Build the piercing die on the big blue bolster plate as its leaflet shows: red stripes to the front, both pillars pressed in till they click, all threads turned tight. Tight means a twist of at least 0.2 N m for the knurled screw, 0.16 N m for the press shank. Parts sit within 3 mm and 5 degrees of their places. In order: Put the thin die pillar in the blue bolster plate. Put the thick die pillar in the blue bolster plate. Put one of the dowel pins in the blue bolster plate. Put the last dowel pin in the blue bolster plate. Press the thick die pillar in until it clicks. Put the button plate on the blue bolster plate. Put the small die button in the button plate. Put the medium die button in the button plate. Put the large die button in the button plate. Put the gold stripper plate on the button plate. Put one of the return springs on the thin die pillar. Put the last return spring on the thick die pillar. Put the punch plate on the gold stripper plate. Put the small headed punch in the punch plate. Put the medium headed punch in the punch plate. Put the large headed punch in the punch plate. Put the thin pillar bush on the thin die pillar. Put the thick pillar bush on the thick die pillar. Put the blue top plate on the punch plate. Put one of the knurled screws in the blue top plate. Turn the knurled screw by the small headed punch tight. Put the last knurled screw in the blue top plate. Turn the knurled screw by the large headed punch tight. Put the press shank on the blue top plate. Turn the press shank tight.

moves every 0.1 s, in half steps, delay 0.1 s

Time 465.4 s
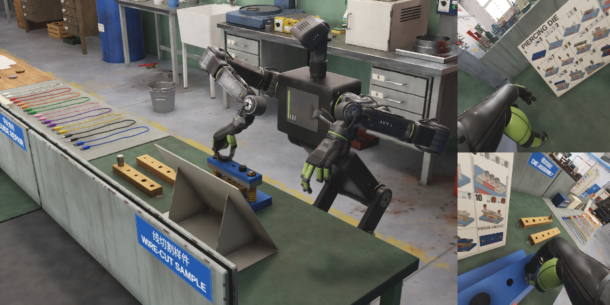C524 R492694688499600499404500527013t514528625i515566625m506545563r490543556l478542551e483620746 L559676603500600500578500563068t515495624i524412626m506411625r490460566l479461559e649654630

R498498504502432500500i500502500e478494546
R500498504502412498500
R500498504502404498500t500501499i500499500e462506579
R500498504502402500500
R500498504500400500500e464524587
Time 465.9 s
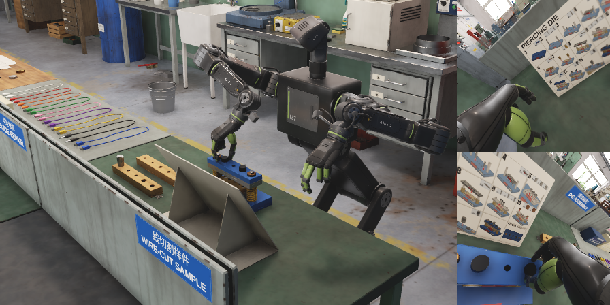C524 R491694688500600501412500453018t514524624i515569625m506545563r490543556l478542551e474621765 L559676603500600500578500563068t515495624i524412626m506411625r490460566l479461559e649654630

R500498502500402498500
R500498502500408500500
R500498502500414500500e485522557
R500498502500420498500t500498500i500501500m500499504r500499502l500499501
R500496502498426498500m500498507r500499504l501498505e489524527
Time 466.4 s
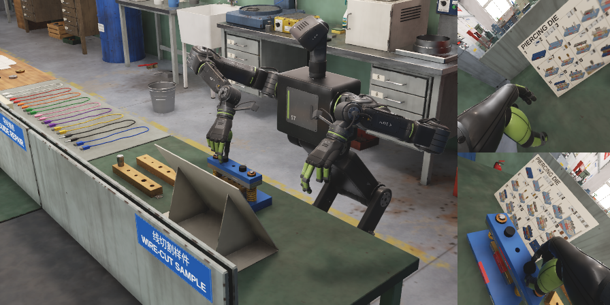C524 R491694689499600501471501404017t514524624i515569625m506545563r490543556l478542551e468626781 L559676603500600500578500563068t515495624i524412626m506411625r490460566l479461559e649654630

R500498502498430498500i500502500m500498507r500497505l500499504
R500498502500430498500t501500500m500500506r500498506l500499503e488536503
R500498504500428498500m500500502r500500504l500500502
R500496504500426500500m500500502r500501503
R500498504500418500500m500500502r500500502l500500502
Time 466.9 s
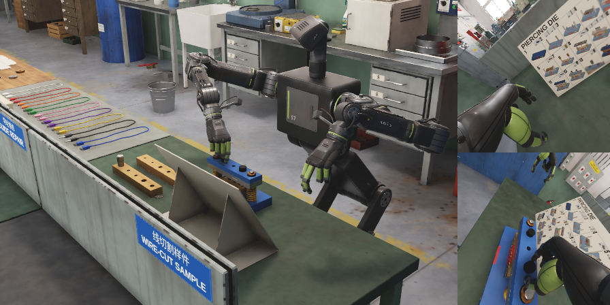C524 R491694688500600501538501408019t515523624i515571625m506543572r490540563l478540556e465636784 L559676603500600500578500563068t515495624i524412626m506411625r490460566l479461559e649654630

R500498502500406500500i500500501e497540442
R500498502500402500500m500501502r500499501l500500502
R502498502500402500500
R500500502500400500500r500500501e520514412
R500500502500402500500
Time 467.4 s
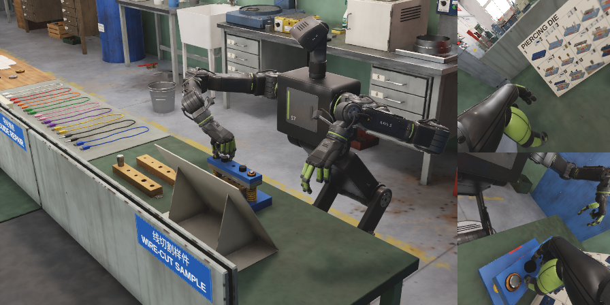C524 R491694688500600500597500477019t515523624i515571626m506544574r490540566l478540559e466647762 L559676602500600500578500563068t515495624i524412626m506411625r490460566l479461559e649654630

R500498504500418500500l501499501
R500498504502438500500
R500498504502466502500
hold
R500498504500498502500
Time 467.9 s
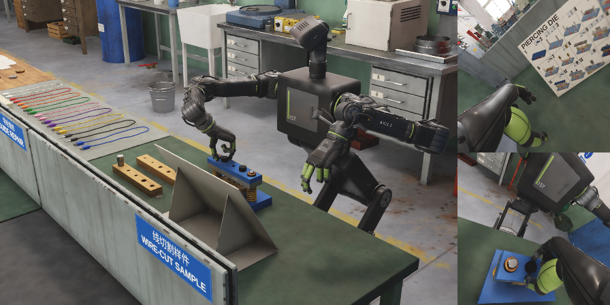C524 R491694688500600501594499534019t515523624i515571626m506544574r490540566l479539560e471648750 L559676602500600500578500563068t515495624i524412626m506411625r490460566l479461559e649654630

hold
Rt500503501i500494500
hold
Rt500504500i500493499
R500500502t500506500i500499499
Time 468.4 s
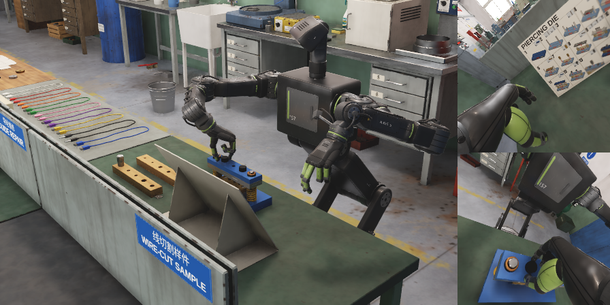C524 R491693688500600501594500534015t515526625i515568626m506544574r490540566l479539560e471648750 L559676603500600500578500563068t515495624i524412626m506411625r490460566l479461559e649654630

R500500502500502500500e502492500
R500500502t500505500e502490500
R500498502498504500500t500501500e498500502
R502500502498522500500t500504499i500494499m500500499r500500499e490504517
R502500504498544500500t500508497i501490498m500500497r500500497l500500498
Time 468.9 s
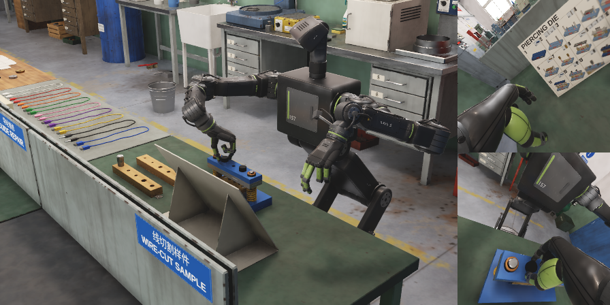C524 R491694688500600500595500533011t515530625i515569625m506544574r490540566l479539560e471647751 L559676603500600500578500563068t515495624i524412626m506411625r490460566l479461559e649654630

R502498504500568500500
R502498504500588500500t501507498i501493498m500500497r500500497l501500497e475492578
R500498502498596500500t501506499i500495499m500500497r500500497
R500498502498598500500t502507499i500494499m500500497l501500497
R500498502498598500500t502508498i501493499m500500497r500500497e493468580
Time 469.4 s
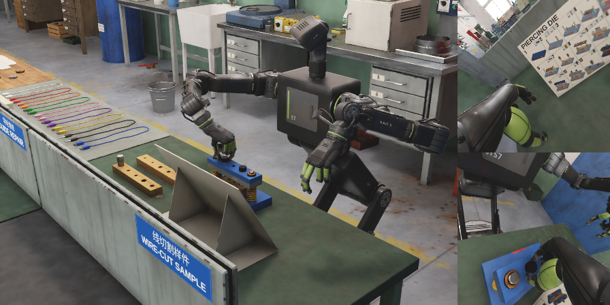C524 R491694688499600501591501458010t515530624i515567625m507544570r491540562l480539556e464645773 L559676603500600500578500563068t515495624i524412626m506411625r490460566l479461559e649654630

R500500502498596500500t501505499i500496499m500500497l500500498
R502500500498588500500m500500497r499501498l500501499e509442549
R502498500498578498500
R500498500498574498500m499500500r499502500l500501500
R500498500498570500500t502506498m500500501e526430500
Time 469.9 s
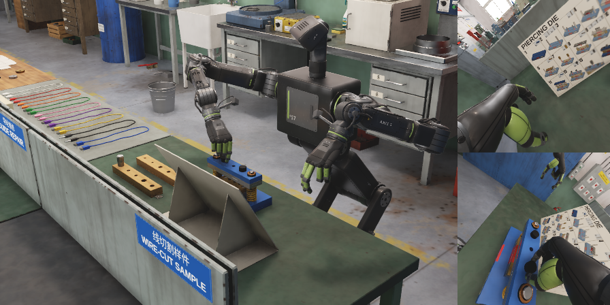C524 R491694689500600501531501405010t515530625i515566625m507544566r490540559l479540554e467630784 L559676603500600500578500563068t515495624i524412626m506411625r490460566l479461559e649654630

R502498502498568500500t502508498r500501500e525442490
R504500502500568500500t503509498i501496499r500501499l500501499e507482485
R502500500500576500500t503510498i501494499m500501499r500501498e495514471
R500498500500584500500t504511497i501493498m500501498r500501498l500501498
R500498498500592500500t505512497i501492498m500500497r500501498
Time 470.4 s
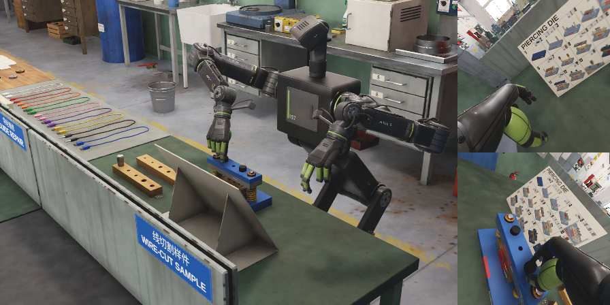C524 R491694689500600500472500404010t513530624i515566625m507544566r490542558l478541553e469625782 L559676603500600500578500563068t515495624i524412626m506411625r490460566l479461559e649654630

R500498498500598502500t505513496i501492498m500500498
R500498498500598502500l500500499
R500498498500598502500t505513497r500500499e539480407
R498498498500600502500
R498496498500598502500
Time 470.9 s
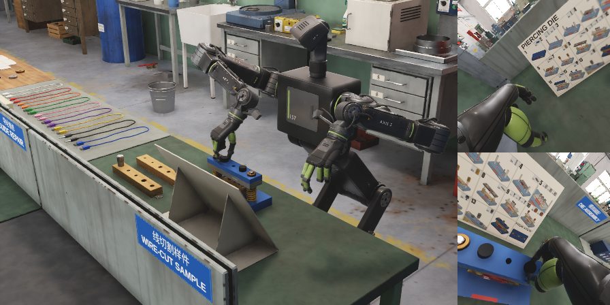C524 R492694689500600500405500470010t513529624i516564625m507545563r490543556l478542551e478619756 L559676603500600500578500563068t515495624i524412626m506411625r490460566l479461559e649654630

R498496498500582500500i501495499m500500499e532502437
R498498498500564500500e533494453
R496496498500538500500t507514496i501494498
hold
hold
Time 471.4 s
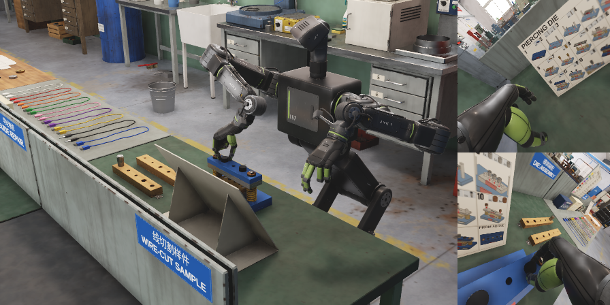C524 R492694689500600500404500527010t513529624i515565625m507545562r490543556l478542551e484618746 L559676603500600500578500563068t515495624i524412626m506411625r490460566l479461559e649654630

hold
R498500502500500500500
hold
R498498500
hold
